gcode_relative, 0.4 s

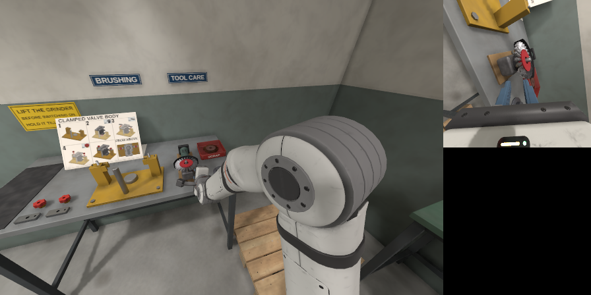R 519 353 901, 79 47 -39, 46 -3 89, 26. Base. Camera 12 163 1367, 85 12 -52, 14 -99 0

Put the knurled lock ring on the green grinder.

G91 G1 X15.1 Y-23.5 Z-4.7 A-4.5 B24.7 C-4.5 S47.6
